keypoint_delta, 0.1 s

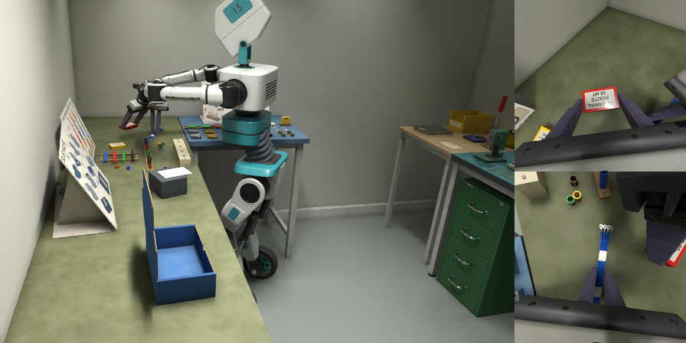R -512 728 2358, -2 98 -21, -100 0 10, 17. L -626 672 2278, -49 83 28, 50 0 86, 83. Base. Camera 1564, 2 36 93, 100 -6 0

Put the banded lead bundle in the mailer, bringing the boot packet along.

R500483500495500501505500499 L516451481505503494507504507 B500500500
